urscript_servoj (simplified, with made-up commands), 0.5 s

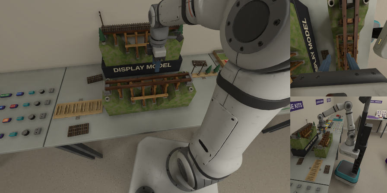R joints -26 9 110 0 61 96, 459 191 244, 0 0 -100, -94 -33 0, 48. Torso joints 503. Base. Head 10 57. Camera -7 162 672, 54 10 -84, 17 -98 0
servoj([-0.4452, 0.1590, 1.9136, 0.0026, 1.0727, 1.6798])
rq_move(144)
set_torso([0.503])
set_base([0.000, 0.000, 0.0000])
set_head([0.1739, 0.9887])

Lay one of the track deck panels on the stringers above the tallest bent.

servoj([-0.5982, 0.4544, 1.6214, 0.0038, 1.0643, 1.8061])
rq_move(51)
